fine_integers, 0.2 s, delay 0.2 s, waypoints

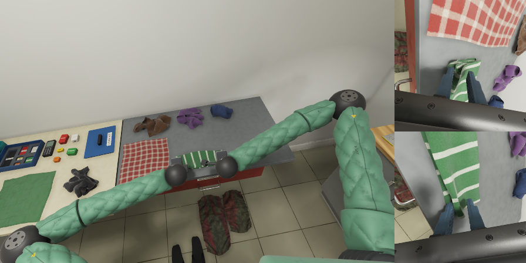R 654 -52 789, 63 -11 -76, 76 -12 64, 25. L 685 147 790, 64 -10 -77, 76 -11 64, 25. Base. Camera 145 148 1645, 64 -13 -75, -28 -96 -7
65362,-5209,78939,19356,16447,5941,2537,68506,14738,79019,19305,16571,5997,2524,0,0,0

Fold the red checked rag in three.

65040,-5055,79615,19327,16421,5982,3237,68145,14856,79527,19248,16507,6023,3224,0,1,2
